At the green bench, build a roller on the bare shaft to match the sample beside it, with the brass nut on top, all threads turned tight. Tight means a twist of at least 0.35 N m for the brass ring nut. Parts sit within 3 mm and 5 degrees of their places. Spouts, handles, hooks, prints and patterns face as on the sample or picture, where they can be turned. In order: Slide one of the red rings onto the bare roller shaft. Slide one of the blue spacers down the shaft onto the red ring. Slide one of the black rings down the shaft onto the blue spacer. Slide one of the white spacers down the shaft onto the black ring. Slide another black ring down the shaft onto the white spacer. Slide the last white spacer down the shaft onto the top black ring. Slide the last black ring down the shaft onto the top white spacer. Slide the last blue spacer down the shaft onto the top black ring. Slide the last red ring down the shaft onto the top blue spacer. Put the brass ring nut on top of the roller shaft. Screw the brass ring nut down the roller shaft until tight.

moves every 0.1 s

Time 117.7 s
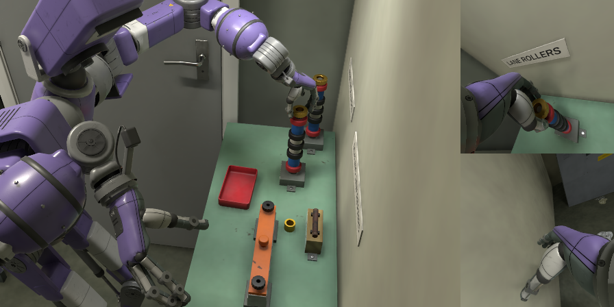C541 R485651363585553494479525406096t515488623i521606624m504606625r487607622e399646344 L549707536500600499422500438050t515486625i523421626m506420626r490460566e475649573

L500500500501447501500t500497500i500503500m500503500
L500500500501445500500t500495500i500505500m500506500
L499500499500450501500i500506500e526502462
L499500498500469501500t499500500i500506500m500506500
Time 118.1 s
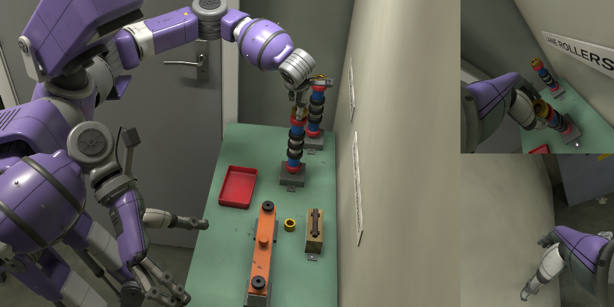C541 R485651364585552494479525406096t515488623i521606624m504606625r487607622e399647344 L549707536501600500481500402044t515483625i523425626m506424626r490460566e488649557

L500500499501489501500t500501500i500506500m500506500
Li500506500m500503500
Lt500495499i500502499m500502499
L500501499499505500500t501488498i500504498m500504498r500500498
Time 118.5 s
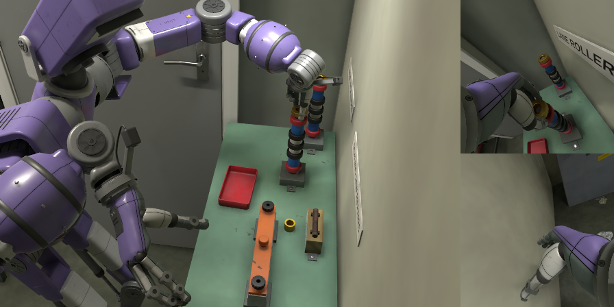C541 R486651364585552495479525406096t515488623i521606624m504606625r487607622e399647344 L549707536500600500499500400039t515483625i524430626m506428626r490460566e489649555

L500501499499523500500t501482497i499507498m500508497r500500497
L500500500500543500500i499509498
L500500500500552500500t501484497i499510498m500510497r500500497e472496538
L500500501499553500500r500500497
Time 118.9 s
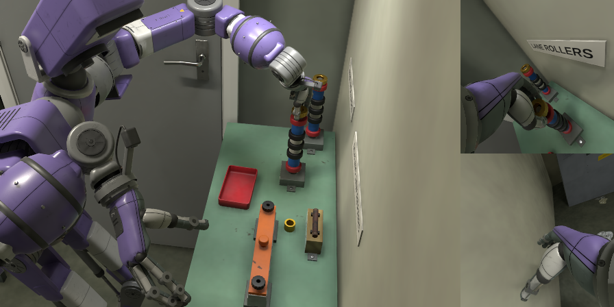C541 R485651364585552495479525406096t515488623i521606624m504606625r487607622e399647344 L549707536500600500456500410036t516480624i524430625m507428625r490460563e482648566

L500500500499554500500
L499500500499553500500t499483496r500500497e465505533
L499500501499552500500
L499500501499550500500r500499497
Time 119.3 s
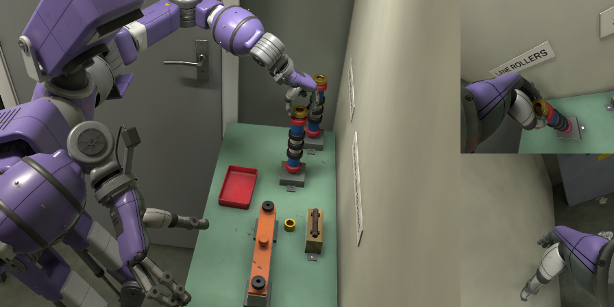C541 R486651364585552495479525406096t515488623i521606624m504606625r487607622e399647344 L549707535499600501402499481036t516480624i524430625m507429625r490460559e468650580

L499500501499546500500
L500500501499542500500
L500500502499539500500t499490499i499506499m500506499e497500502
L500500502499540500500t500498500i500501500m500501500r500500501
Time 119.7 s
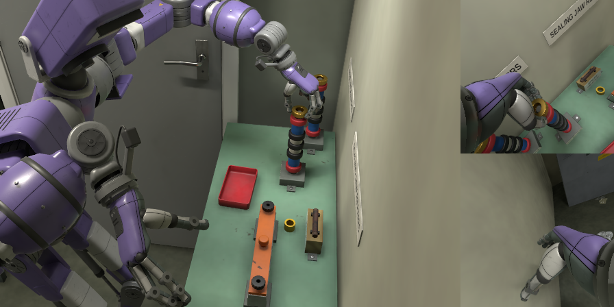C541 R486652363585553495479525406096t515488623i521606624m504606625r487607622e399647344 L549707535500600501411499545036t516480624i524430625m507428625r490459557e463651583

L501500502499540500500t500501500i500499500m500499500
L501500501498531500500t500501500i500499500m500499500
L501499501499514500500t499502500i500499500m500498500
L500500500500494500500t499502500i500498500m500498500
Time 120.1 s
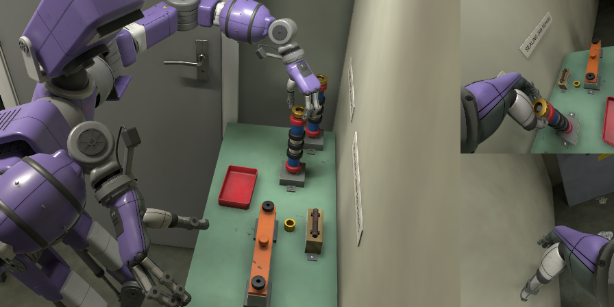C541 R486651364585553495479525406096t515488623i521606624m504606625r487607622e399647344 L549707536500600500438500579041t517482624i524427626m507427626r490459558e467653581

L499501500500475501500t499505500i500494500m500494500r500501502
L499500501500464501500t499504500r500501505
L500500500500460500500t499502500i499496500r500501506
L501500499500460500500r500500505
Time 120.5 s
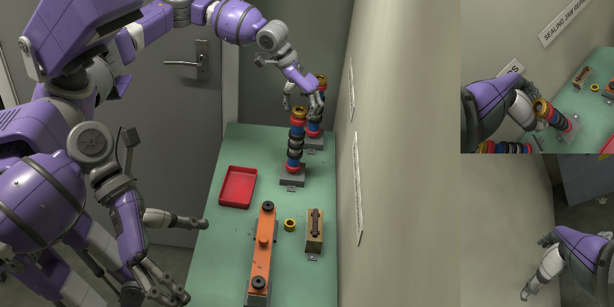C541 R485651364585552495479525406096t515488623i521606624m504606625r487607622e399647344 L549707536500600500409499542050t516486625i524421626m507421626r490460562e463652583

L501500500500459500500r500500503
L501500500500456500500r500500502
L500500500500452500500e519494486
L500500500501448500500
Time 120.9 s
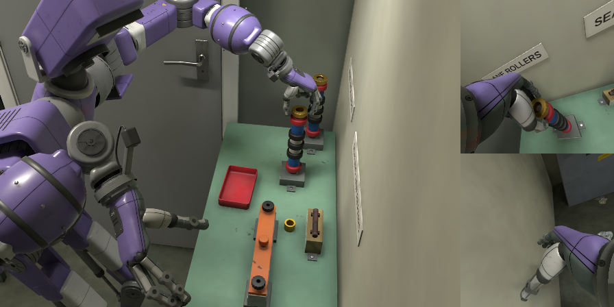C541 R485651364585552494479525406096t515488623i521606624m504606625r487607622e399647344 L549707536500600499403499476050t516486624i523421626m507421626r490460566e468650580

L501499500501447500500
L501500500501445500500e535494465
L500500500501446501500t499497500i500502500m500503500
L500500499500445501500t499495500i500505500m500506500
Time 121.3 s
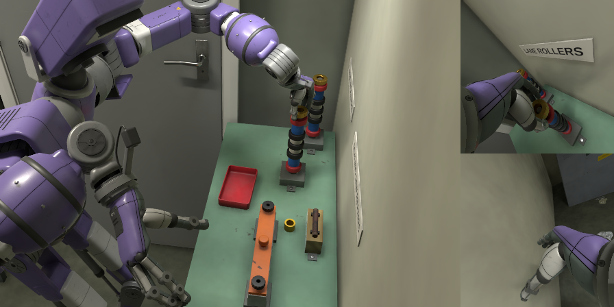C541 R485651364585552494479525406096t515488623i521606624m504606625r487607622e399646344 L549707536501600500442500419050t515486624i523421626m507421626r490460566e482648566

L500502499500449501500e527505462
L499501499501467501500t500495500i500505500m500506500
L499500499501488501500t501500500i500506500m500506500
L499499500i500506500m500501500
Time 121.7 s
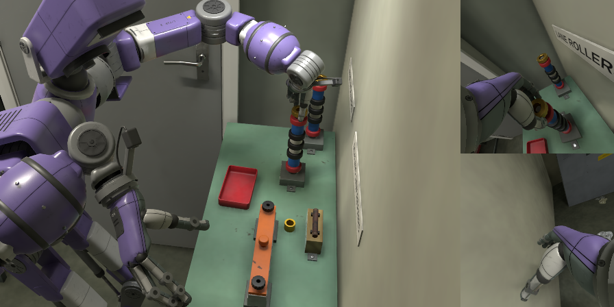C541 R486652363585553495479525406096t515488623i521606624m504606625r487607622e399647344 L549707536500600500499500400040t515482625i523427626m507427626r490460566e489650555

Lt501499500i500501500m499502499
L500500499500503500500t500491499i500502499m499504498r500500499
L501500499500521500500t501485498i499505499m499507498r500500497
L500500500499542500500m500507498e480494530
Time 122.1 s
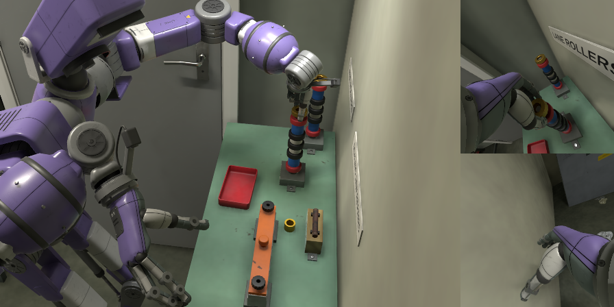C541 R486652363585553495479525406096t515488623i521606624m504606625r487607622e399647344 L549707536500600500486500401037t515480625i524428626m506428626r490460565e488650558

L500500501499552500500i499507499m500508498r500500497
L500500501499553500500t500485497i500508498m500508498r500500497
L500500500499553500500t499483496i500508498m500509498e467502536
L500500500499553499500t499481496i499509498r500500497
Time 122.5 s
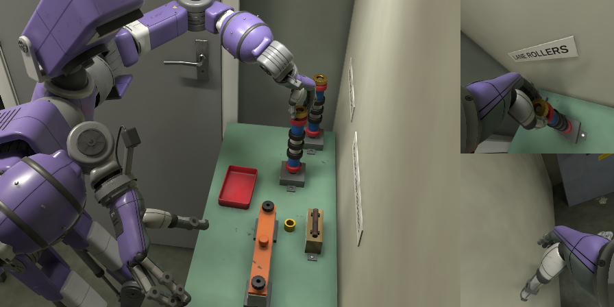C541 R486652364585553495479525406096t515488623i521606624m504606625r487607622e399647344 L549707536499600500419499442036t516480625i524429625m506429625r490460561e475649574

L499500501499552499500t499482496m500509497r500499497
L500500501499551500500t499482496
L500500501499548500500r500499498e483502512
L500500501499544500500
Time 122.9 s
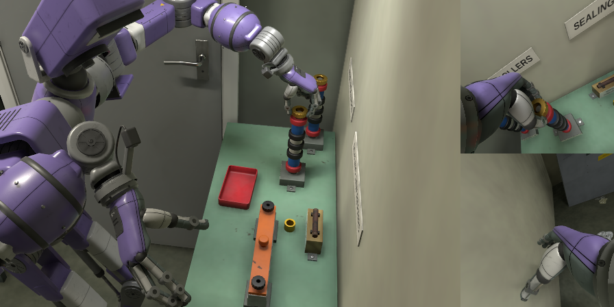C541 R486651364585552495479525406096t515488623i521606624m504606625r487607622e399647344 L549707535499600500401499515036t516480625i524429626m506429626r490459558e464651582

L500500502499539500500t499488497i499506498m500507498
L501500502499539500500t500496500i500502500m500502500
L501499502499540500500t500501500i500499500m500499500r500500501
L501499501499533499500t499501500i500499500
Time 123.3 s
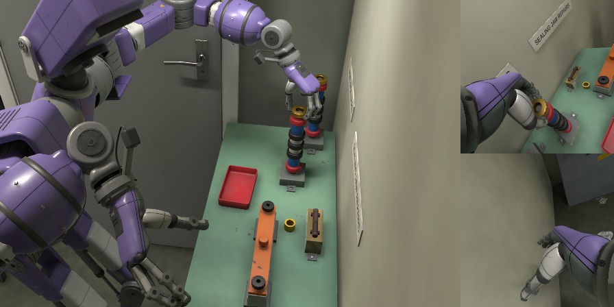C541 R485651363585552495479525406096t515488623i521606624m504606625r487607622e399647344 L549707535500600501427499568038t517481625i524427626m506428626r490459558e465653582

L501499501499517499500t499502500i500499500m500498500
L500500500499497501500t499502500i500498500m500498500
L499501500500477502500t499506500i500494500m500493500r500501502
L499501500500464501500t499504500r500501504
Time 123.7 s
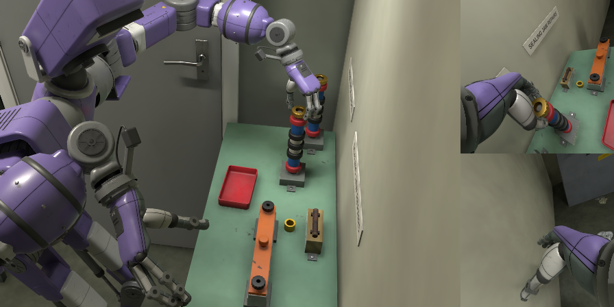C541 R486651364585552495479525406096t515488623i521606624m504606625r487607622e399647344 L549708536499600500427499568044t516484625i524425626m506425626r490459559e465653582

L500500500500460500500t499502500r500501506
L500500500500460500500m500499500r500500505
L500500500500458500500
L501499500500455500500r500500502e513494491
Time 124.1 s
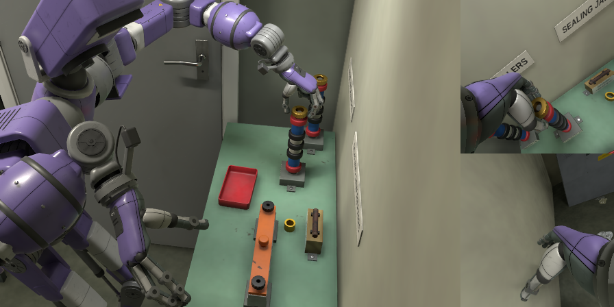C541 R486651364585552495479525406096t515488623i521606624m504606625r487607622e399647344 L549707536499600500401499514051t515486625i524421626m506420626r490460565e463652583

L501500500501452500500
L501500500501449500500
L501500500500447500500e532494472
L501500500501446500500
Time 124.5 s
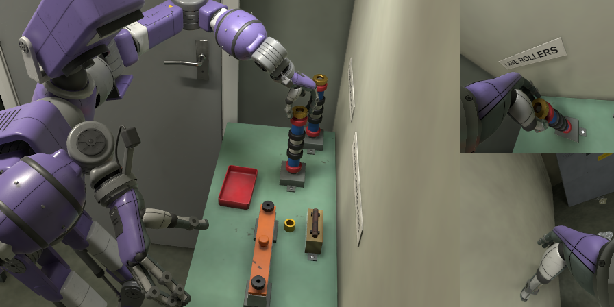C541 R485651364585552495479525406096t515488623i521606624m504606625r487607622e399647344 L549707536500600499413500451050t515486625i524420626m506421626r490460566e474650574

L500500500501445501500t500498500i500502500m500502500
L499501499501445501500t500495500i500505500m500506500e532501460
L500500499501447501500i500505500e527499460
L499500499500464501500t500495500i500506500m500506500
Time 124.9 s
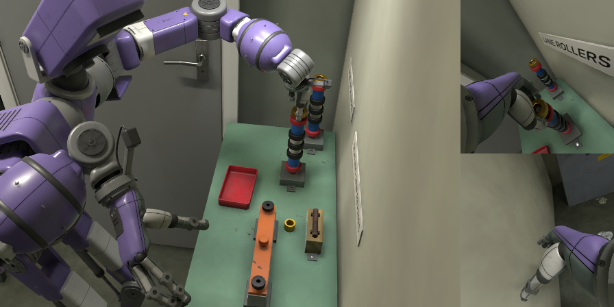C541 R486651364585553495479525406096t515488623i521606624m504606625r487607622e399647344 L549707536501600500486500401043t515483625i524424626m506425626r490460566e488649558

L499501499500486501500t500500499i500506500m500506500
Li500506500m500506500
L500500500t500498499i500502499m500502499
L500500499500502500500t501490499i499503499m500503498r500500499
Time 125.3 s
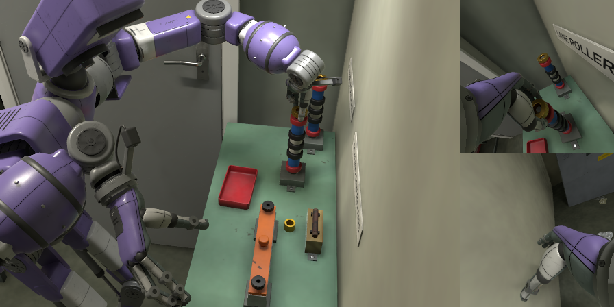C541 R485651364585552495479525406096t515488623i521606624m504606625r487607622e399647344 L549707536500600500499500400039t515483624i524429626m506429626r490460566e489650555

L500500499500519500500t501483497i499505498m500505497r500500497e492495513
L500500500500540500500t501481496i499508498m500509497
L500500501499550500500i499509498r500500497
L500500501499553500500t500485498i499508499m500508498r500500497e469498538
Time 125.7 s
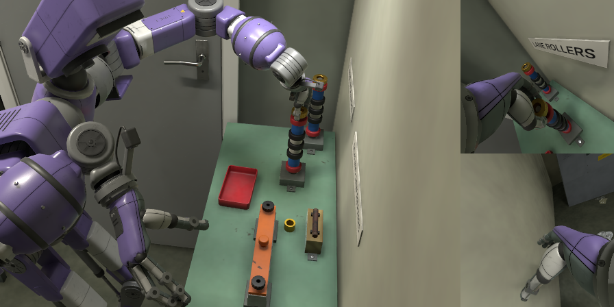C541 R486652363585552495479525406096t515488623i521606624m504606625r487607622e399647344 L549707535500600500459500409037t516480624i524429625m506428625r490460563e482648565

L500500501500553500500t500483497i499508499m500508498
L500500501500553500500r500500497
L500500501499553500500r500499497e468506528
L500500501499551500500t499483496
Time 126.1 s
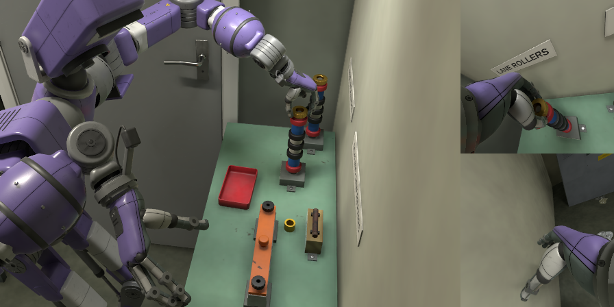C541 R486652363585552495479525406096t515488623i521606624m504606625r487607622e399647344 L549707535499600501406499467037t516480624i524429626m506429625r490460560e469650579

L500500501499547499500
L500500502498544500500i499509498r500499498
L500500502499541500500t499487498i499507499m500507498
L501500502499539499500t500496499i500502499m500502499r500500499e503501498
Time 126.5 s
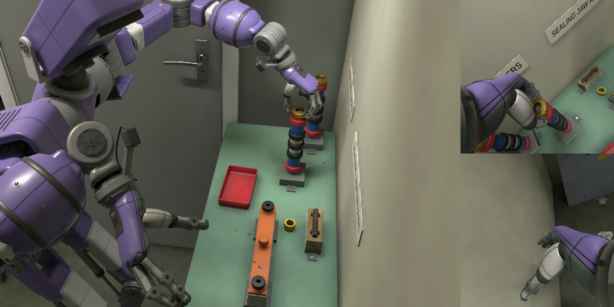C541 R486651363585552495479525406096t515488623i521606624m504606625r487607622e399647344 L549708535499600501410499543036t516480624i524428626m506428625r490458557e463652583

L501500502499539500500t500501500i500499500m500499500r500501501
L501500501499534500500t500502500i500499500m500499500
L501499500499519500500t499502500i500499500m500498500e507507495
L500500500499499500500t499503500i500498500m500498500
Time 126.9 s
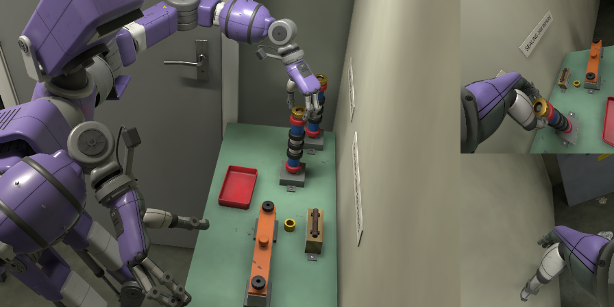C541 R486652364585553495479525406096t515488623i521606624m504606625r487607622e399647344 L549707536500600500438500578041t517482624i524426626m506427626r490459558e467654581

L500500500500479501500t499505500i500494500m500494500r500500502
L500500500501465501500t499504500r500500505
L500500500500461500500t499502500r500501506
L500500500500460500500t499500500r500500505
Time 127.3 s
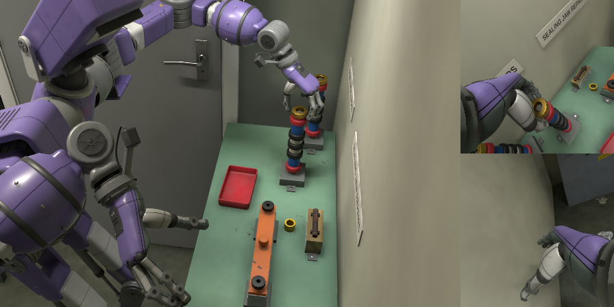C541 R485651364585552495479525406096t515488623i521606624m504606625r487607622e399647344 L549708536499600500410499544050t516486624i524421626m506421626r490460562e463652583

L500500500500459500500r500500504
L500500500500456500500e510492493
L501500500500453500500
L501499500501449500500
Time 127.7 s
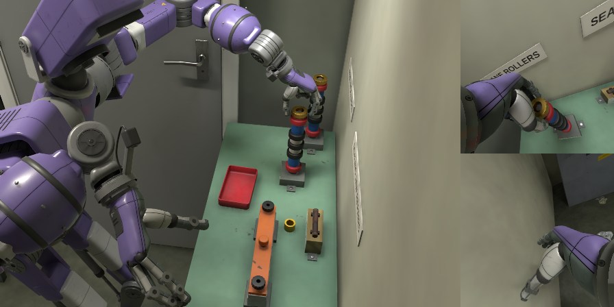C541 R485652364585553495479525406096t515488623i521606624m504606625r487607622e399647344 L549708536499600500401499489050t516486624i524420626m506421626r490460566e467650580

L501500500501447500500e532494472
L501501499501446500500
L500500499501447501500t499499500i500502500m500502500e534498463
L499501500500446501500t499495500i500506500m500505500
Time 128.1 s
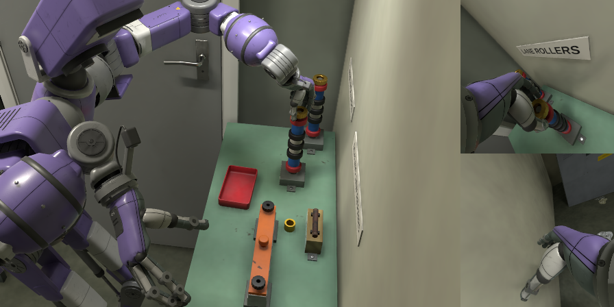C541 R486652364585553495479525406096t515488623i521606624m504606625r487607622e399647344 L549707536500600499447500415050t515486624i524421626m506421626r490460566e481648567

L500500500501447501500m500505500e527503461
L499500499501462501500t500495500i500506500m500505500
L499500498500484501500t501501500i500507500m500506500
L499501500i500507500
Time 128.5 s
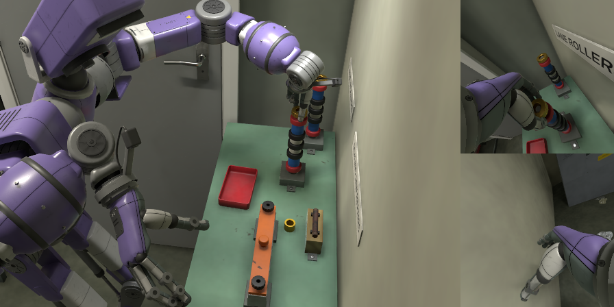C541 R486652363585553495479525406096t515488623i521606624m504606625r487607622e399647344 L549707536500600500499500400040t515482624i524428626m506427626r490460566e489650555

L500500500500500500500t501499500i500502499m500501499
L500501499500501500500t501491499i499504498m500503498r500500499
L500501499500517500500t501484498i499506498m500506498r500500497
L500500500500539500500t501488498m500506498e482495528
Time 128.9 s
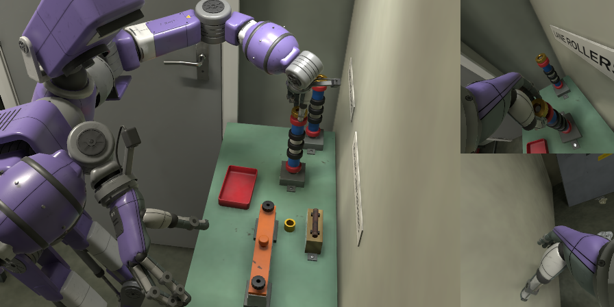C541 R486652363585553495479525406096t515488623i521606624m504606625r487607622e399647344 L549708536500600500489500401037t515481624i524429625m506428625r490459565e488650557

L500500500500551500500t500489498i499508498m500507498r500500497
L500500500499554500500t500488498i499508499r500500497e470497537
L500500500499553500500t500486497i499509498m500507498
L500500500499554500500t500484497m500508498r500500497
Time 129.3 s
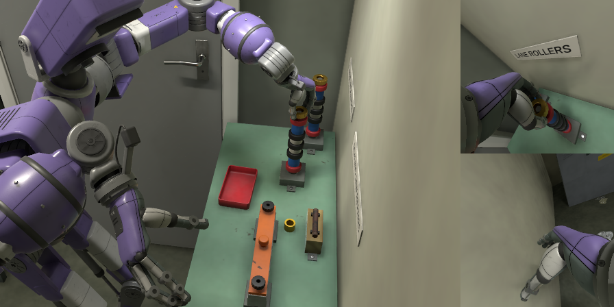C541 R485651364585552495479525405096t515488623i521606624m504606625r487607622e399647344 L549708536500600500429500430036t516481624i524430625m506429625r490459561e476648573

L499500500499554500500t500483497i499509498r500499497
L499500501499552499500
L500500501499547500500r500499497e481502514
L500500501499543500500t499484497r500499498
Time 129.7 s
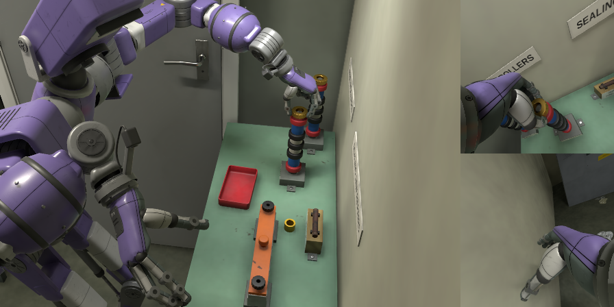C541 R486651364585552495479525406096t515488623i521606624m504606625r487607622e399647344 L549708535500600501400500503036t516480624i524430625m507429625r490459558e464651582

L500500501499540500500t499487497i499508498m500507498
L501500502499540500500t500495499i499503499m500503499r500500501
L501500502499540500500t501500500i500499500m500499500
L501499501499535500500t500501500i500499500
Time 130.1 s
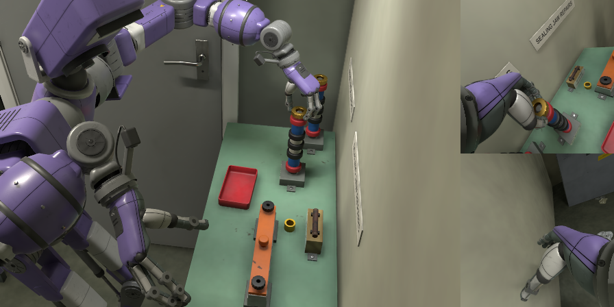C541 R485651363585552495479525406096t515488623i521606624m504606625r487607622e399647344 L549708535500600501420499560037t517481624i525429625m507428625r490458557e465653582

L501499500499520500500t499502500i500499500m500498500
L500500500499501500500t498502500i500498500m500498500
L499500501500480501500t498505500i500494500m500495500r500501501
L499500501500466501500t498505500i500494500m500495500r500501504
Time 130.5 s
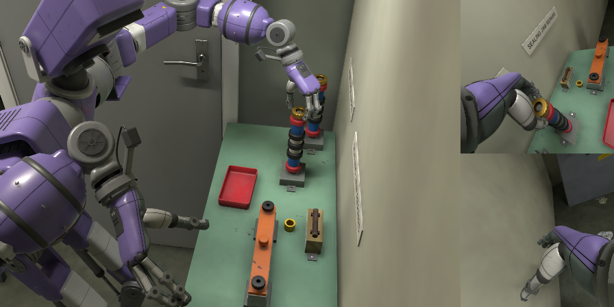C541 R486651364585552495479525406096t515488623i521606624m504606625r487607622e399647344 L549708536500600500428500569043t516483624i525425626m507425625r490458558e465653582

L500500500500461500500t499503500i499495500m500496500r500501506
L500500499500460500500t499500500i499498500r500501506
L500500499500460500500t500499500
L501501500500456500500r500500502e510494493
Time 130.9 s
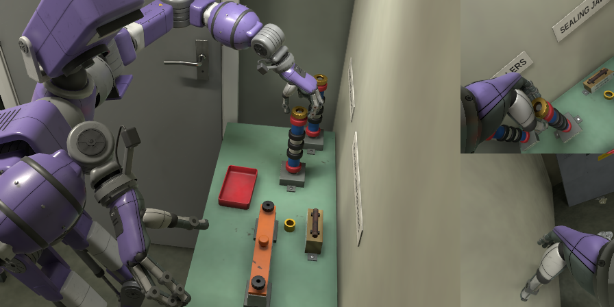C541 R485651364585552495479525406096t515488623i521606624m504606625r487607622e399647344 L549708536499600500401499517050t515486624i524421626m507421625r490460565e463652583

L501500500500453500500r500500501
L501499500500450500500r500500501
L501500500501447500500e532495473
L501500500501445500500
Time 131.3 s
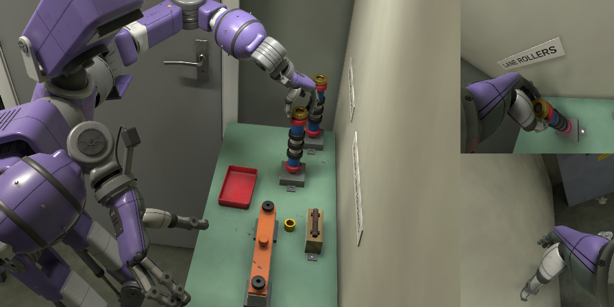C541 R485652364585553495479525406096t515488623i521606624m504606625r487607622e399647344 L549708536500600499417500445050t515486624i524421626m507421625r490460566e474650575

L500500500501447501500t500499500i500501500m500501500e534496463
L500500499500446501500t500495500i500505500m500505500
L500501499501447501500
L499501499501460501500t500495500i500505500m500505500e520503469
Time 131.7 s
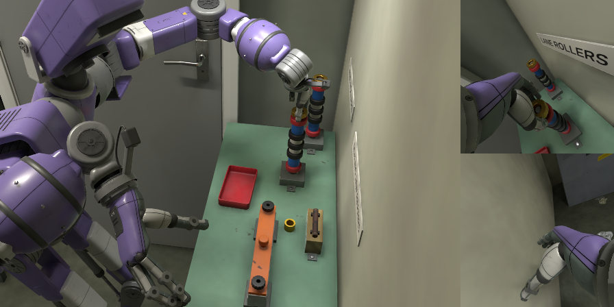C541 R485651364585552494479525406096t515488623i521606624m504606625r487607622e399647344 L549708536501600500483500401043t515483625i524424626m507425625r490460566e487650559

L499501499500483501500t500501500i500505500m500505500
Li500506500m500505500
Li500505500m500501500
Lt500498500i500501500m500501500
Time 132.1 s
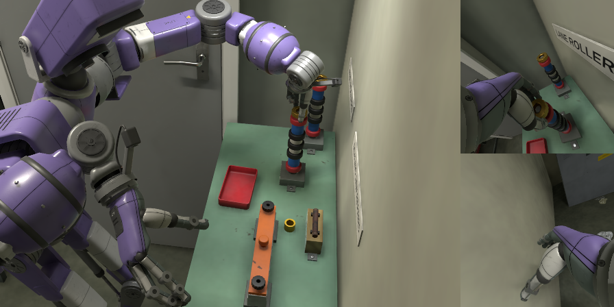C541 R485651364585552495479525405096t515488623i521606624m504606625r487607622e399647344 L549708536500600500498500400040t515484625i524429626m507428626r490460566e489650555

L500500499500514500500t501485497i499506498m499507497r500500499
L500500500500536500500t502470492i498514496m499514495r500500497
L500500500500550500500t504459484i498521493m499521491e475494535
L500499500500552500500r500500497
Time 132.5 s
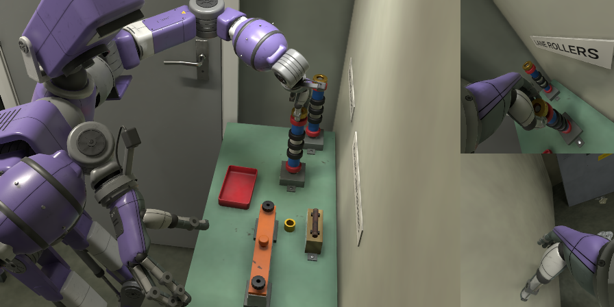C541 R485651363585552495479525406096t515488623i521606624m504606625r487607622e399647344 L549708536500600500454500411035t516479624i524430625m506429625r490460563e483649564

L500499501499546500500t503460485i497522493m499521492r500500497
L500499501499536499500i497522493
L500499501499529499500m500521492r500500497
L500499501500528500500
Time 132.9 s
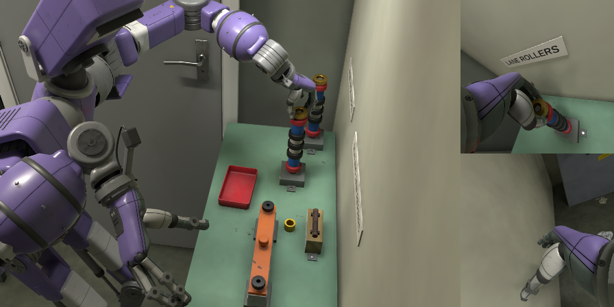C541 R486652364585552495479525406096t515488623i521606624m504606625r487607622e399647344 L549708535500600500415500447034t516479624i524430625m505430625r490460561e472650576

L500499501500526500500t502459484r500499497
L500499501499526500500e486500511
L500499501499526500500
L500499501499527499500r500499498
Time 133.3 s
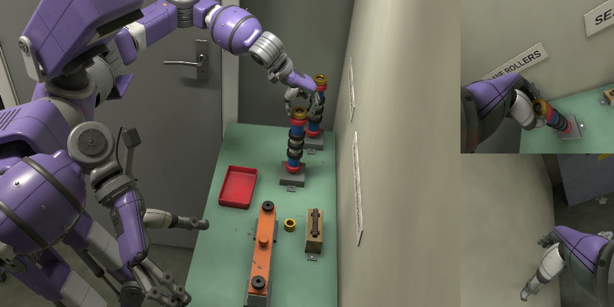C541 R486652364585553495479525406096t515488623i521606624m504606625r487607622e399647344 L549708535500600500400500490034t515479624i525430625m507429625r490459558e466651581

L500499501499527499500
L500499501500527500500
L500499501500527500500r500499499
L500499502499526500500
